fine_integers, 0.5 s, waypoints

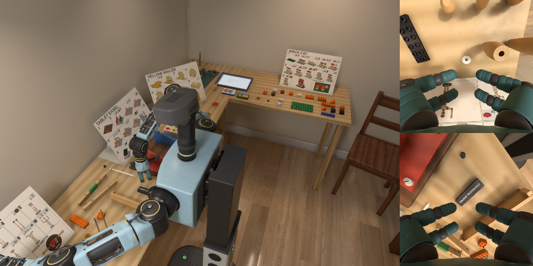R 351 -133 112, 0 0 -100, -68 73 0, 27, tips 19 -22 109, 19 21 109, -19 21 109, -19 -21 109. L 513 507 62, 0 0 -100, 11 99 0, 27, tips 19 21 109, 19 -22 109, -19 -21 109, -19 21 109. Base. Camera -246 686 1212, 27 -73 -64, -93 -35 1
35082,-13281,11168,11562,-29181,-40,2676,1859,-2181,10882,1857,2115,10902,-1857,2140,10903,-1857,-2096,10860,51274,50728,6172,1769,31363,9,2665,1861,2123,10916,1857,-2162,10883,-1857,-2131,10888,-1857,2132,10901,0,0,0

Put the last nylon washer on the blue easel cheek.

35088,-13279,11169,11562,-29184,-51,2686,1858,-2186,10877,1857,2097,10890,-1857,2114,10891,-1857,-2103,10851,51298,50701,4765,1771,31365,6,2641,1861,2115,10911,1857,-2191,10873,-1857,-2139,10879,-1857,2184,10891,-2,-14,-1
